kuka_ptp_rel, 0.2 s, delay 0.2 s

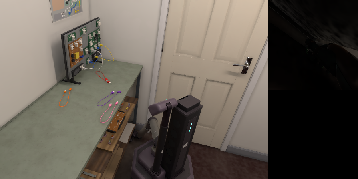R joints 34 102 20 59 -71 -60 9, 700 -57 -10, 67 33 -67, 59 30 75, 0, tips 68 89 87, 24 71 121, 5 78 129, -14 71 123, -31 55 103. Torso joints 12. Base. Camera -660 954 1667, 64 -55 -53, -62 -78 7

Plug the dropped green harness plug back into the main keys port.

PTP_REL {A1 2.06, A2 -1.20, A3 -1.04, A4 3.49, A5 -0.47, A6 -1.15, A7 -1.51}
